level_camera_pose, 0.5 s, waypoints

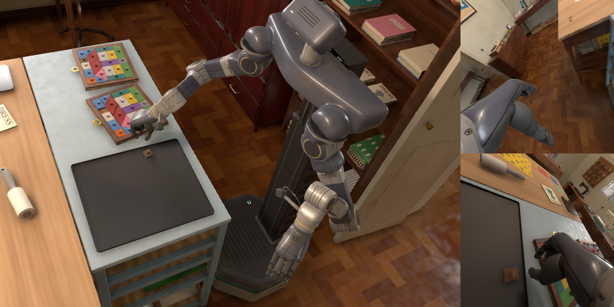R -169 1223 1091, 0 100 0, -99 0 12, 11, tips 15 28 125, 15 65 126, 7 43 74, -10 40 66, -22 39 59. L 308 1126 574, 0 100 0, 54 0 84, 96, tips 15 12 123, 21 -106 124, 4 -106 125, -13 -107 122, -28 -104 102. Base. Camera 1296, 11 75 65, 99 -14 0
R458806523500600500401500512011t500500500i500500500m500500500r500500500l500500500 L577782393500600500554500584096t500500500i500500500m500500500r500500500l500500500 B500500500

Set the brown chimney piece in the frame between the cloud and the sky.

R465811516500600500400500507011i499500500
